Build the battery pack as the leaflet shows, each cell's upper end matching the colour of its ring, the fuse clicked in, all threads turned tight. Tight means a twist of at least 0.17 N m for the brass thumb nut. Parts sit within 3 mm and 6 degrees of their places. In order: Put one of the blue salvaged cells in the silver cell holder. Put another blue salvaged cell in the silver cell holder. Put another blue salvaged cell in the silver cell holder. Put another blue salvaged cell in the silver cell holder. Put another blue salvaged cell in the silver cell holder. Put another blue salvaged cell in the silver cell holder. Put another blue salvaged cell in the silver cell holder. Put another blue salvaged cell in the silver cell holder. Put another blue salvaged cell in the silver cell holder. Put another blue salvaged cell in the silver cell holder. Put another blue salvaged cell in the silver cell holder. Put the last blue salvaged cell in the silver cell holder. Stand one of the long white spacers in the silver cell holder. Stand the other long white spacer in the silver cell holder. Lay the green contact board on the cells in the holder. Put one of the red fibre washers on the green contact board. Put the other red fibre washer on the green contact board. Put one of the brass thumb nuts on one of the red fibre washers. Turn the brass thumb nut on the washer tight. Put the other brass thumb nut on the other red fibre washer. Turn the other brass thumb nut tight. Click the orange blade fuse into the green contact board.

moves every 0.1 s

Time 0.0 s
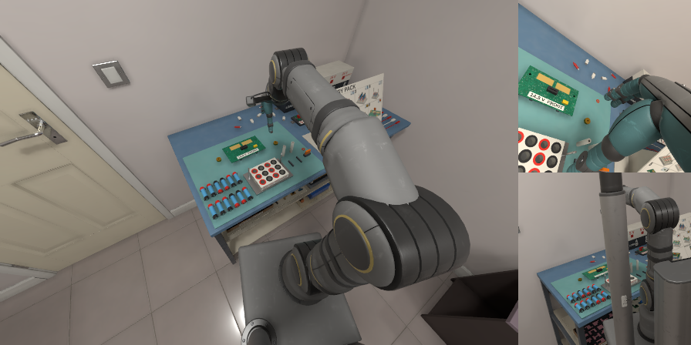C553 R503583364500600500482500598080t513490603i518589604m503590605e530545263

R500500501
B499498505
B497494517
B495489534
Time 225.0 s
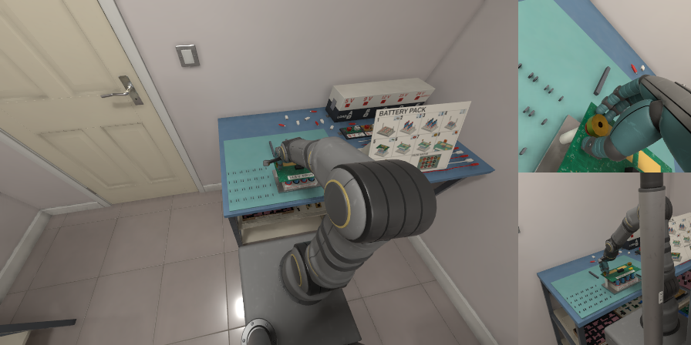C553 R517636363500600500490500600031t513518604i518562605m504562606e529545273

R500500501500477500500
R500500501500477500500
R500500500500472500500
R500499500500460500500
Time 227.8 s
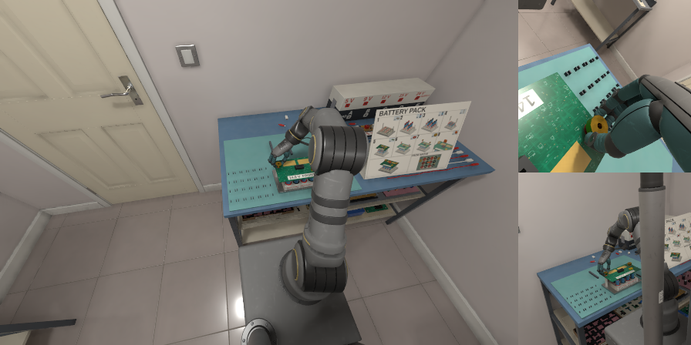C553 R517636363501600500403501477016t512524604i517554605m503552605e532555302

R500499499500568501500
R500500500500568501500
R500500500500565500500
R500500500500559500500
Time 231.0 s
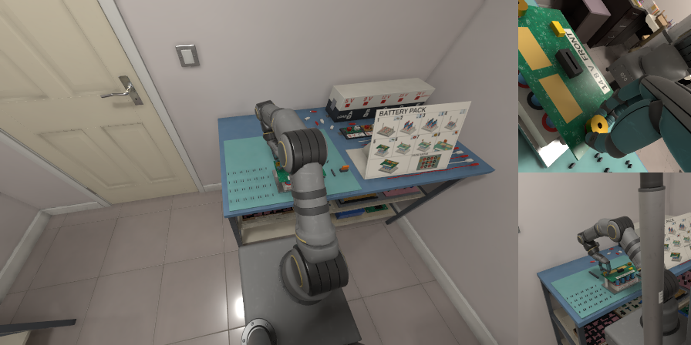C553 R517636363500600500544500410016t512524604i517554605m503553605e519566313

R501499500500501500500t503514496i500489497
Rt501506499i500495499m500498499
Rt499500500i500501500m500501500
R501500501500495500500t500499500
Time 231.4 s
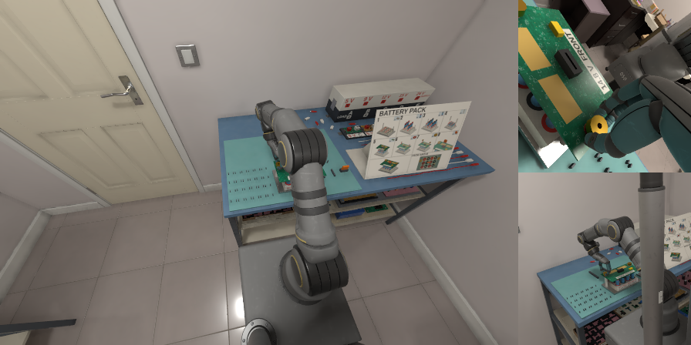C553 R517636363500600500543500410018t512523604i517555606m503553605e519566313

R500500501500474500500t500499500i500502500m500502500
R500500500500452500500t500498500i500502500m500502500
R499499500500437500500t500496500i500504500m500504500
R500499501500433500500i500505500m500507500
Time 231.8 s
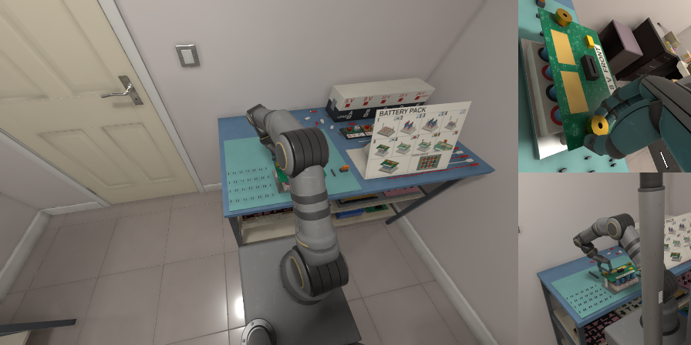C553 R517636363500600500581500442023t512521604i517558606m503556605e517561307

R500499501500432500500i500503500
R500499500500432500500t501498500m501503500
R500499499500432500500
R500499499500432499500
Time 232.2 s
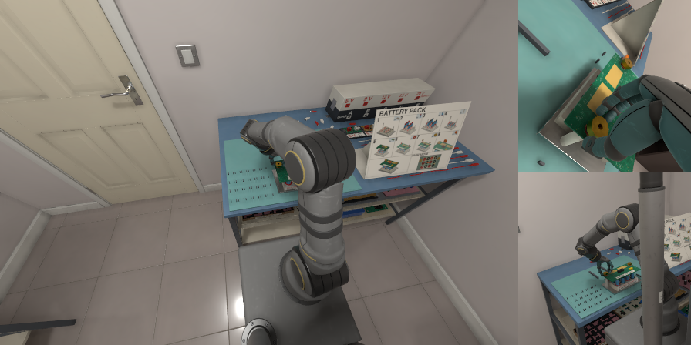C553 R517636364500600500596500527031t513518604i517561606m504562605e521550292

R500500499500432500500
R500500499500434500500
R500500499500446500500
R500500499500459500500
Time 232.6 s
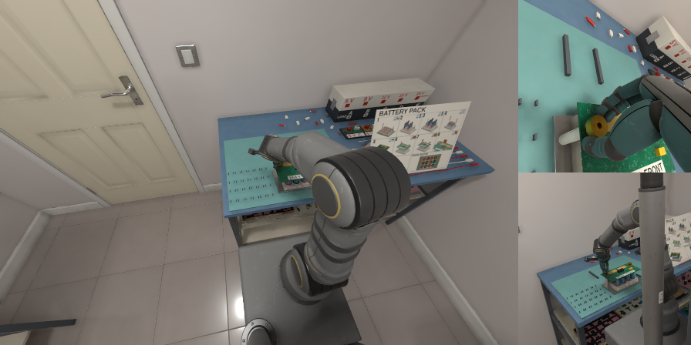C553 R517636363501600500545500589031t513518604i517561606m504562605e527545277

R500500500500468501500
R500500500500470501500
R501499501500472500500
R501500501500474500500
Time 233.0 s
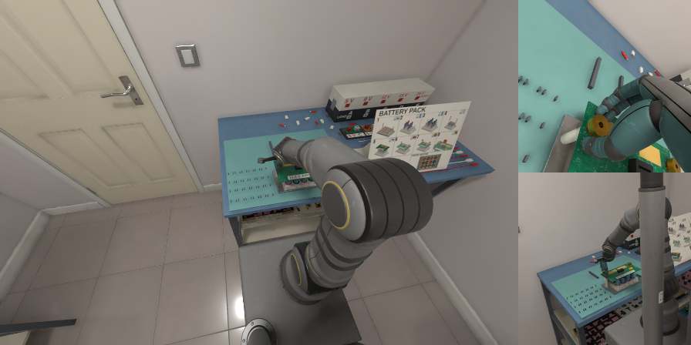C553 R516636363500600500506500600031t513518604i517561606m504562605e529545273

R501500501500477500500
R501500501500478500500
R500500500500478500500
R500500500500478500500
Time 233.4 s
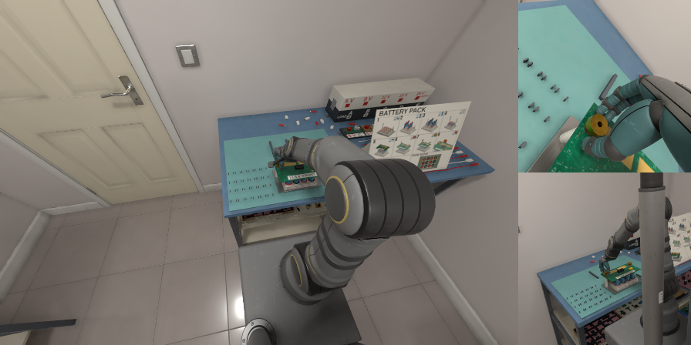C553 R517636363500600500481500598031t513518604i517561606m504562605e530545274

R500500500500474500500
R500499501500462500500
R500499501501451500500
R500499502501441500500
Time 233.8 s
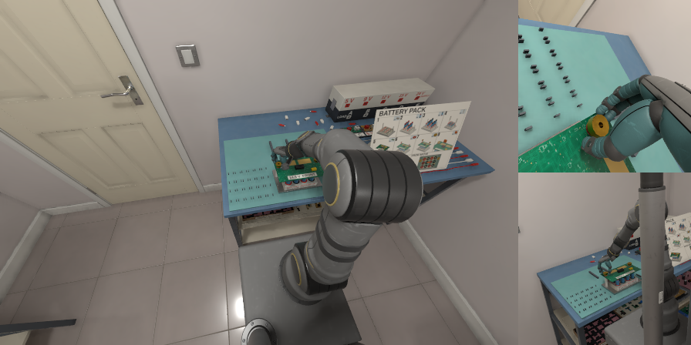C553 R517636363500600499437501578031t513518604i517561606m504562605e530546280

R500500501500436500500
R501500501500432500500
R501500500500432500500
R501500500499432500500
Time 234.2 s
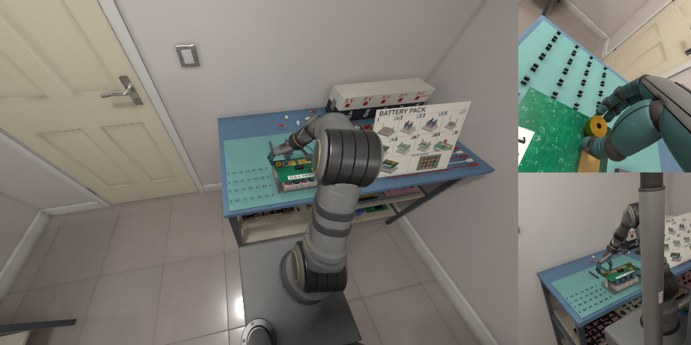C553 R517636363501600501401501515031t513518604i517561606m504562605e531552297

R501500500499432500500
R500500501499432500500
R500500501499432500500t500501500i500497500m500498500
R500500500500432500500t500505500i500494500m500495500
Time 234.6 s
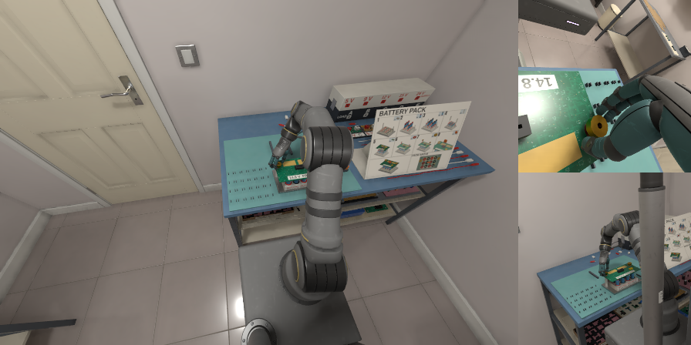C553 R517636363500600500434500424030t513518604i517560606m504561605e529563311

R500500500500434500500m500495500
R500499501500453500500i500494500m500494500
R500499501500476499500t500503501i500494500m500494500
Rt500503500i500499499m500494499
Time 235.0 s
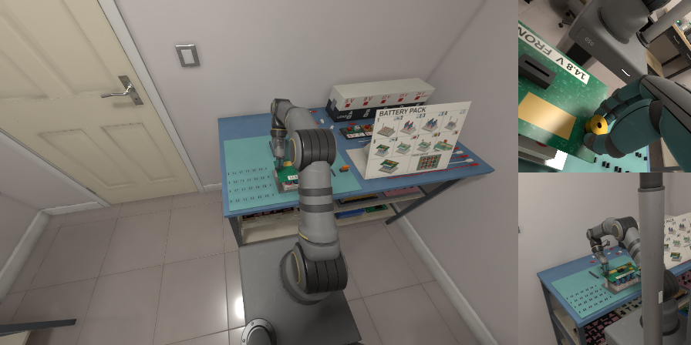C553 R517636363500600500491500400021t513522604i517556606m504556606e525567315

Rt500504500m500499499
R501500501500501500500t500505498i500492498m500498499
R501500500500510500500t501511496i500488497m500496498
R501500500500533500500t501511496i500487497m500494498
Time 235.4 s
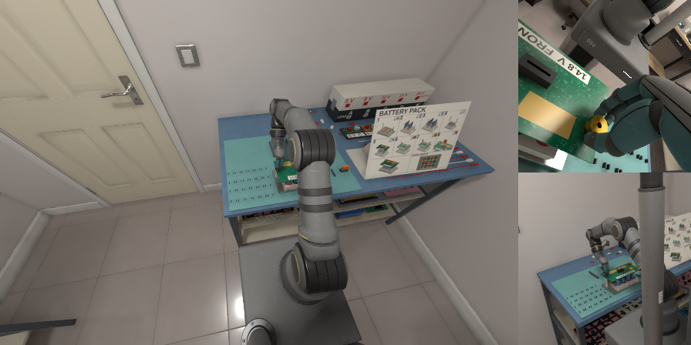C553 R517636363500600500491500400018t513524604i518555606m504554605e525567315

R501500500500554500500t501513496i499487496
R501499500500566501500t502515495i499487496
R500499500500568501500t504517495i499486496m500495498
R500499500501569501500e507472467
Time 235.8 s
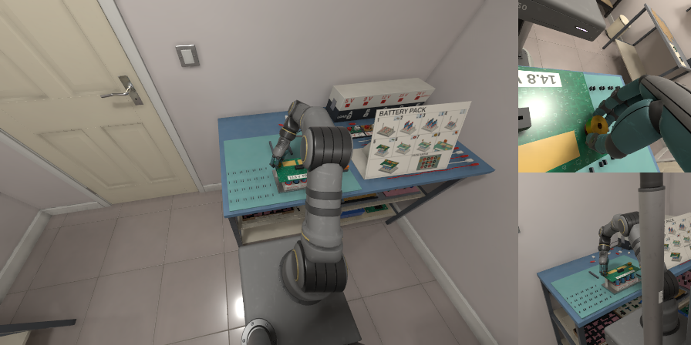C553 R517636363500600500425500434016t511524604i519553606m503553605e531561310

R500499500500569500500
R500499499500570500500
R501500499500569501500
R501500499501569501500
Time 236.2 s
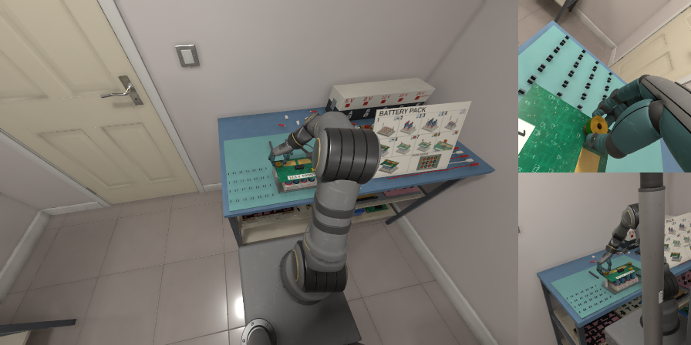C553 R517636363501600500401501517016t511524604i519553606m503552605e531551294

R501500499500566500500
R500499499500561500500t506517495i498487495
R500500499500556500500
R500500499500546500500
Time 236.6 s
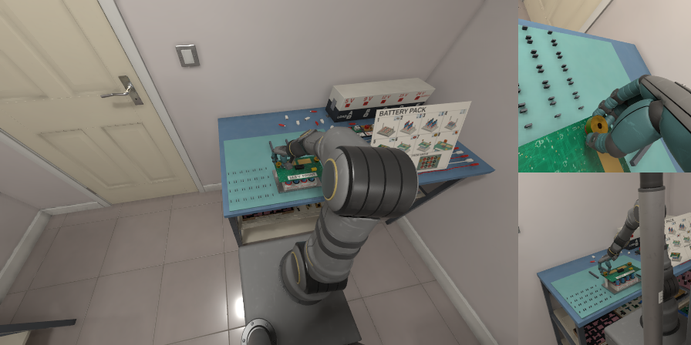C553 R517636363500600499444501583016t511524604i518554606m503553605e530546278

R500500499501534500500
R500500499501525500500
R500500499500522500500
R499500500500521500500
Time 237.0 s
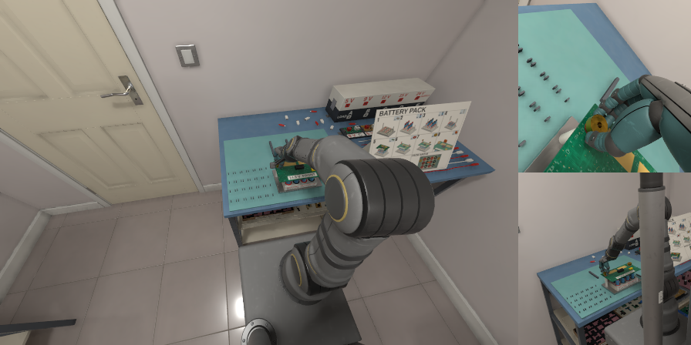C553 R517636363500600500480500598016t512525604i518555606m503553605e530545273

R499500500500521500500
R499500500500522500500
R499500500500525500500
R499500500500528500500
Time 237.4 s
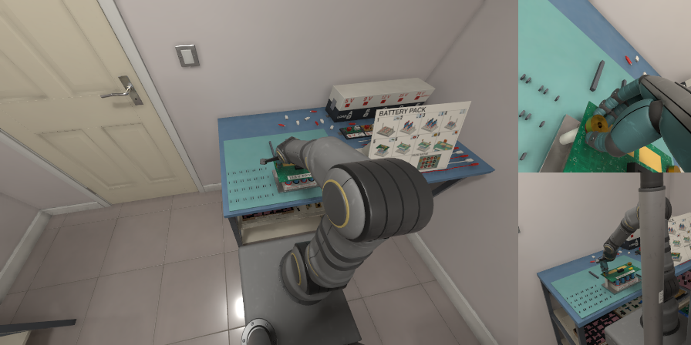C553 R517636363500600500508500600016t512525604i518555606m503553605e529545273

R500500501500530499500
R500499501500531499500
R500499501500542499500
R500500502500555500500
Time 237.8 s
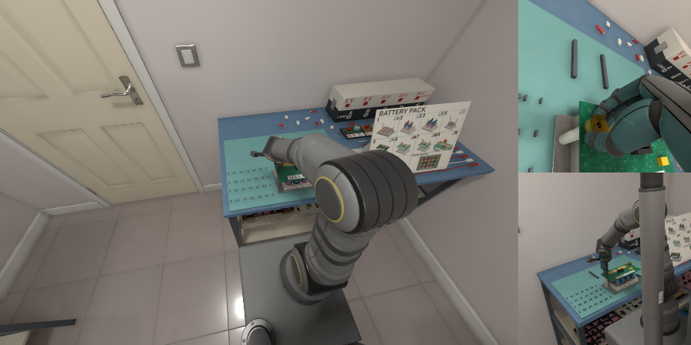C553 R517636363500600500549500587016t513525604i518554606m503552605e527546277

R499500502500565500500
R500500502500568500500
R500500502500568499500
R500500501500568499500
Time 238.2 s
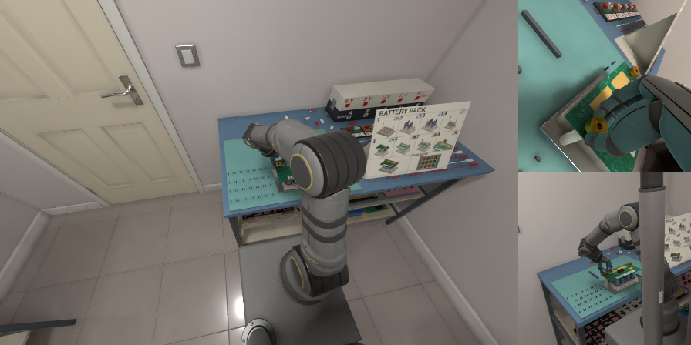C553 R517636363499600500598501520016t512524604i518554606m503552605e521551293

R500500501500569499500t506517494i499486495m501497499
R500500501500569500500
R501500501499568500500
R501500501499566501500
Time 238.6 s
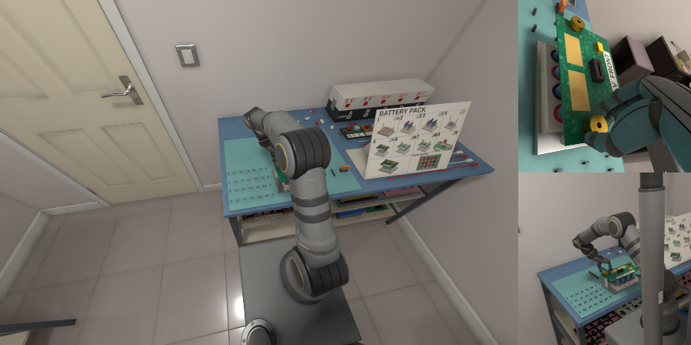C553 R517636363500600501578500437016t513524604i518554606m504552605e517561308

R501499501499548500500
R501499501500525500500
hold
hold
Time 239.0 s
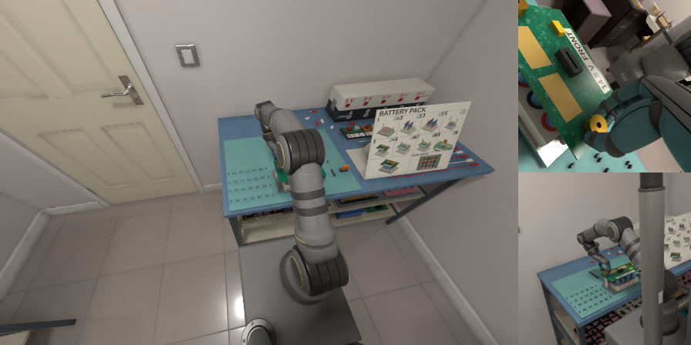C553 R517636363501600500544500410016t514524604i518554606m504552605e518566313

hold
R501500501500501500500t503510497i499491497m500498499
Rt500502500i500498500m500499500
Rt500499500i500501500m500501500
R501499501500495501500t500499500i500501500m500502500
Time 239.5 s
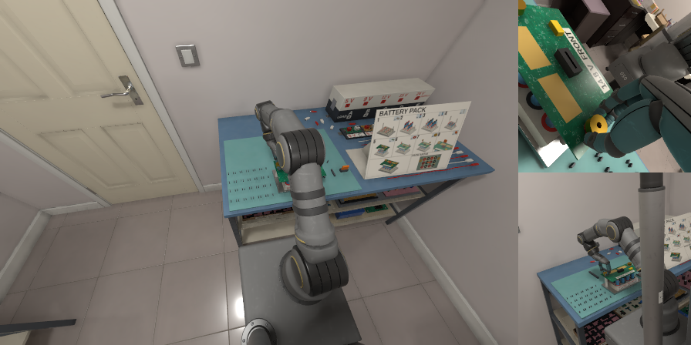C553 R517636363501600500543500410018t513523604i518556606m504553605e518566313

R501500501500475501500t501498500i500502500m500502500
R501500501500452500500t501497500i500502500m500503500
R500499501500437499500t500494500i500506499m500507500
R500499501500432499500t499496500i500505499
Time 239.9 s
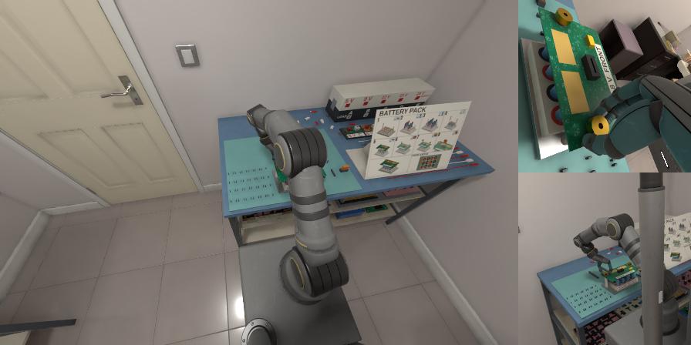C553 R517637363500600500581500442025t514520604i518559606m504557605e516561307

R500499500500432500500i499503499m500504500
R500499500500432500500
R500499499500432500500
R499499499500432499500
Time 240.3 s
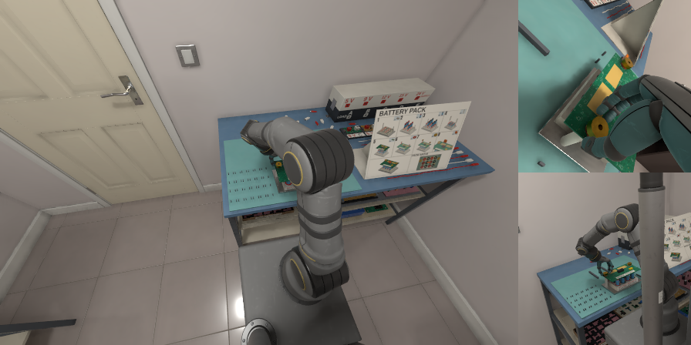C553 R517636364500600500596500527031t513518604i517562605m504561605e520551291

R500500499500432500500
R500500499500435500500
R500500499500446500500
R500500500500459500500
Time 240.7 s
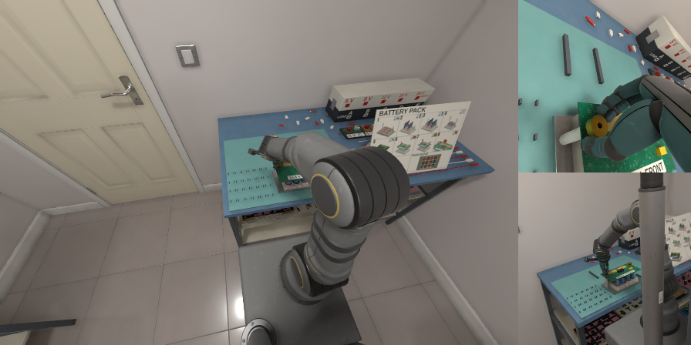C553 R517636363500600500552500585031t513518604i517562605m504561605e527545277

R500500500500467500500
R501500500500469501500
R501499500500472501500
R501500501500475500500
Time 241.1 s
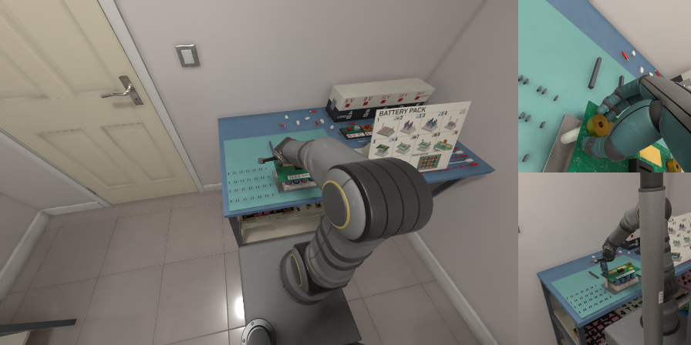C553 R517636363500600500506500600031t513518604i517562605m504561605e529545273

R501500501500477499500
R501500501500478499500
R500500501500479500500
R500500500500478500500
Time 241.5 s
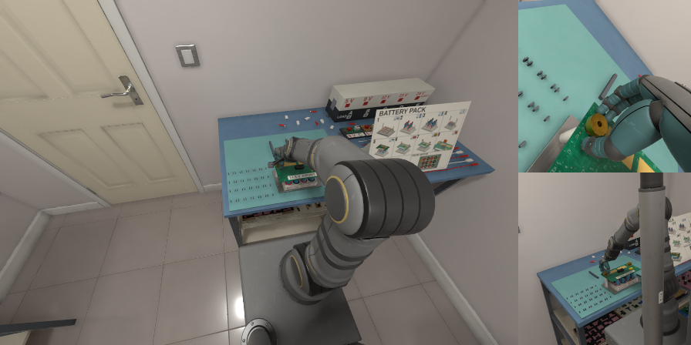C553 R517636363501600500478500597031t513518604i517562605m504561605e530545274

R500500500500475500500
R500499501500464500500
R500499501500452501500
R500499502500442501500
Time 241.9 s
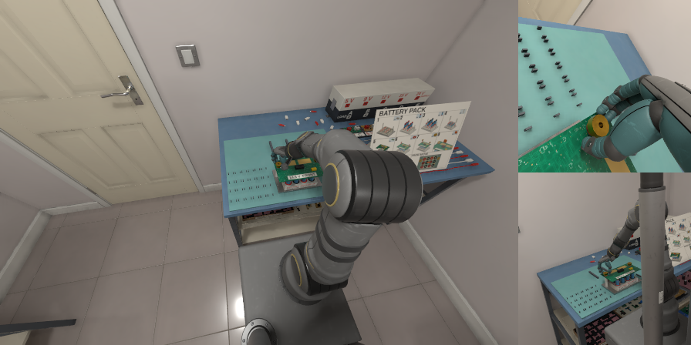C553 R517636363501600499446501584031t513518604i517562605m504561605e530546280

R500499501501436500500
R500500501500433500500
R500500500500432500500
R501501500499432500500
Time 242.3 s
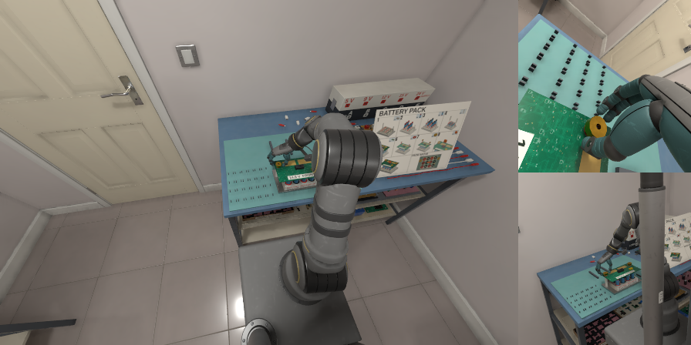C553 R517636363501600501401501517031t513518604i517562605m504561605e530552297

R501500500499432500500
R501500500499432500500
R501500500500432500500t500501500m500499500
R500500500500432500500t500505500i500496500m500495500
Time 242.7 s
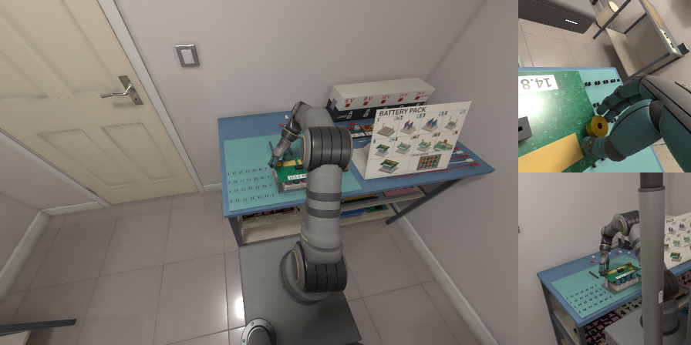C553 R517636363500600501433501426031t513518604i517562605m504561605e529563311

R500499501500433500500
R500499501499450499500t500504500m500495500
R500499501499474499500t500504500i500496500m500495500
Rm500495500
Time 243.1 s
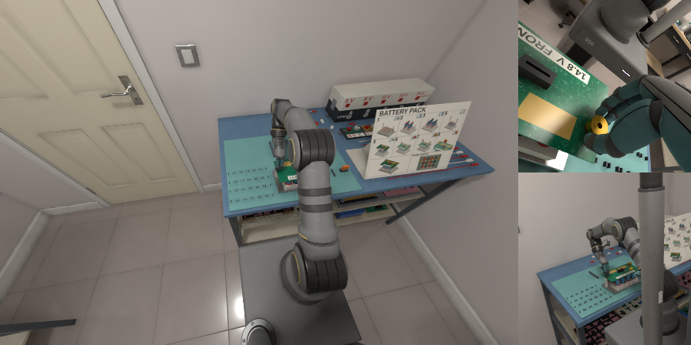C553 R517636363500600500493500400021t513523604i517557605m504556605e525567315

Rt500503500i500496500m500500499
Rt500503499i500499500m500498499
R500500500501508500500t500509497i500495498m500496498
R500500499501530500500t501513496i500492498m500494498
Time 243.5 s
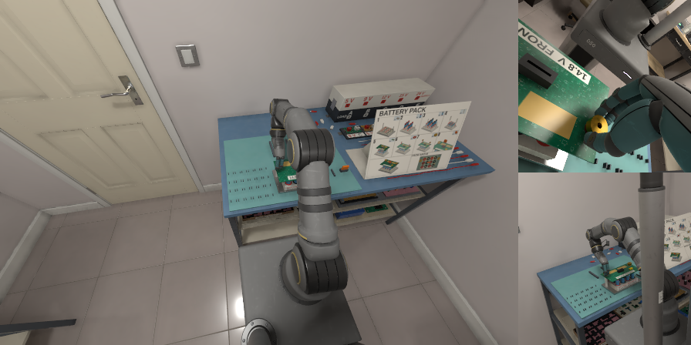C553 R517636363501600500491500400019t513524604i518556605m504555605e525567315

R500500499501552501500t500511497i500494498
R500500499500565501500
R500499500500568501500t501511497
R500499500500568501500m500496499
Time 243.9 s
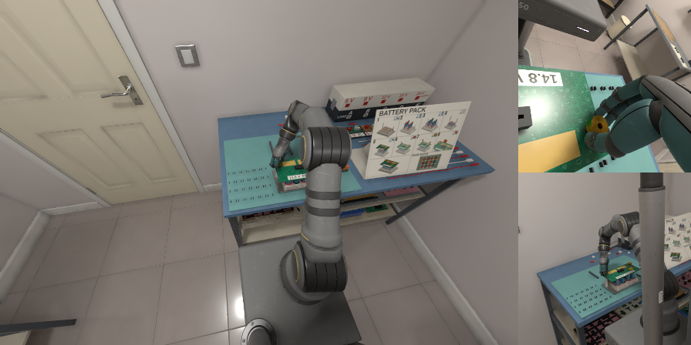C553 R517637363501600501434501425017t513524604i518555604m503554605e530561310

R500499500500568501500t501513497i499494499m500495499
R500500499500568501500t501514495i499493498
R500500500500568500500t501516495i499492498m501494498
R500500500500567500500
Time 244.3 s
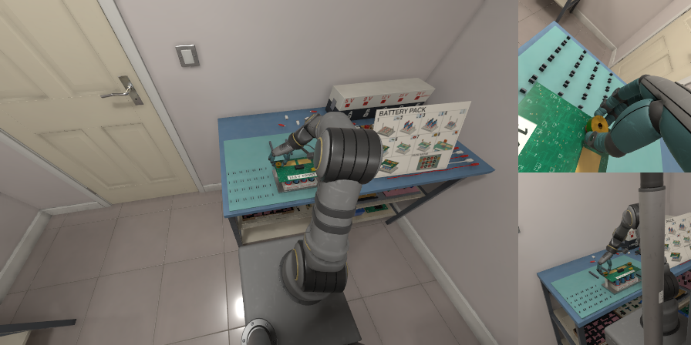C553 R517636363500600500401500516017t513525604i518555605m503554605e532551295

R500500500500566500500t502516495
R500500500500561500500
R500500500500556500500
R500500500500545500500
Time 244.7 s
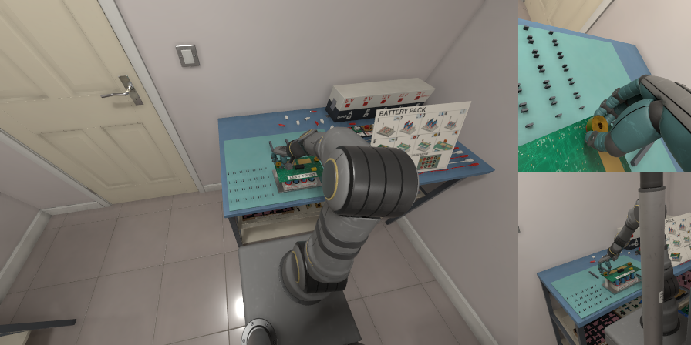C553 R517636363500600500436500577017t513525604i517555605m504555606e530546278

R500500500500533500500
R500500500500525500500
R500500501500521499500t502514495i500490497m500492497
R500500501500520499500
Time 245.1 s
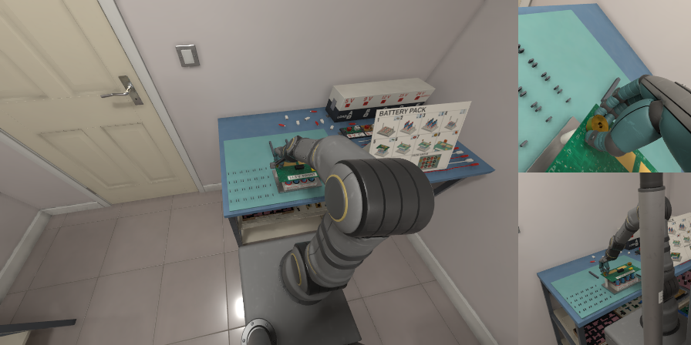C553 R517636363500600500479500598017t513526604i518555605m504555606e530545273

R500500501500520499500
R500500500500521500500
R500500501500524500500
R500500501500528500500
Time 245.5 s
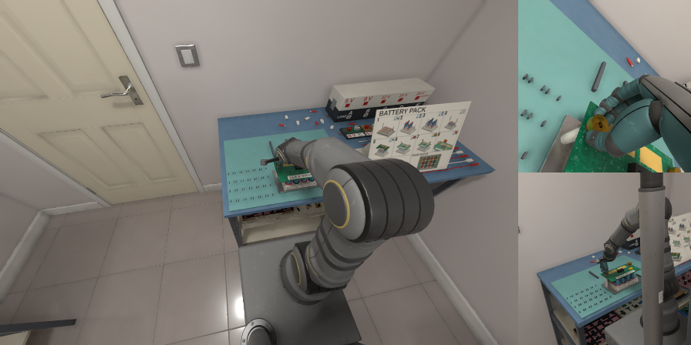C553 R516637363499600500506500600016t513526604i518555605m503555606e529545273

R501500501500530499500
R501500502500531499500
R501500502500539499500
R501500502500552500500
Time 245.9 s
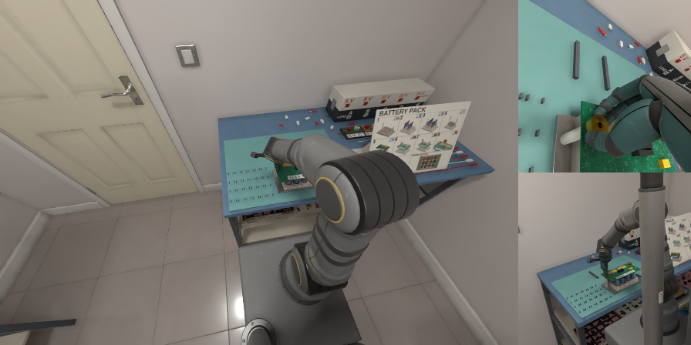C553 R517637363500600500546500589016t513525604i519555605m503554605e527545277

R501499502500563500500
R500500502500568500500
R501500502500568500500
R501500501500568500500
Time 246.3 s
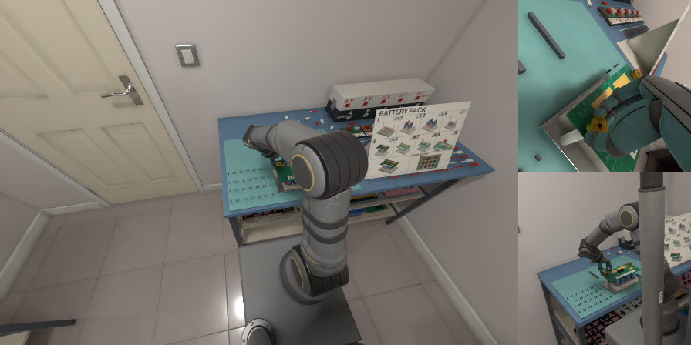C553 R517637363500600501597500524017t513525604i518554605m503554605e521551292

R501500501500568500500
R501500501499568500500
R501500500499568500500
R501500500500568501500
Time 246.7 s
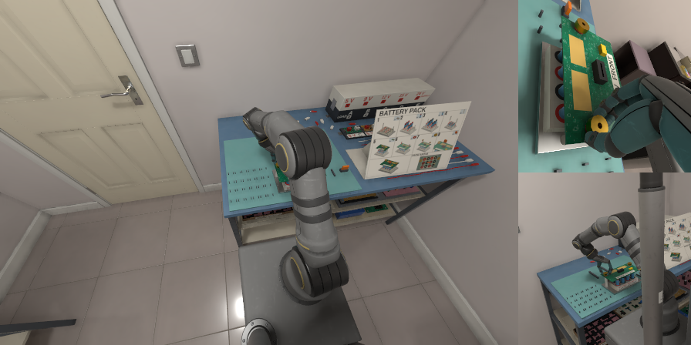C553 R517637363500600500580500440016t513525604i518554605m503554605e517561308

R501500500500553500500
R501499500500529500500
hold
hold
